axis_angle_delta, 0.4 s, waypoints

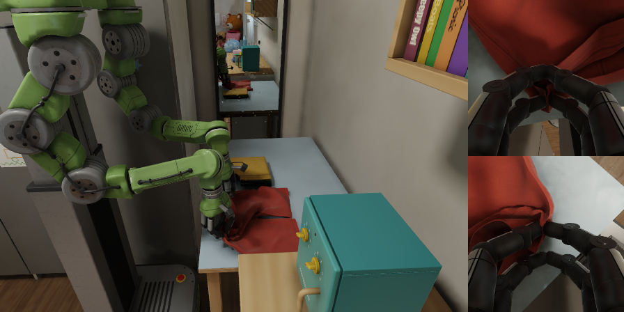R 367 -140 811, 8 0 -100, -81 -58 -7, 0, tips 19 -9 145, 18 5 143, -18 5 143, -18 -5 143. L 395 45 820, 10 4 -99, -31 -95 -7, 0, tips 19 4 147, 18 -5 147, -18 -6 143, -18 10 146. Base. Camera 401 -803 1444, 2 88 -48, 100 -4 -2

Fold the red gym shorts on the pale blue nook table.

right position: -1.8 -0.2 -1.3; rotation: -0.08 0.33 0.94 8.3; thumb: 0.0 3.0 -2.0; index: 0.0 -3.7 -2.9; middle: 0.0 -3.5 -2.7; ring: 0.0 3.5 -2.7
left position: -1.7 0.0 -1.1; rotation: 0.27 0.90 -0.33 2.3; thumb: 0.0 -3.4 -2.6; index: 0.0 4.7 -4.1; middle: 0.0 3.7 -2.8; ring: 0.0 -4.3 -3.4
base: 0.0 0.0 0.0
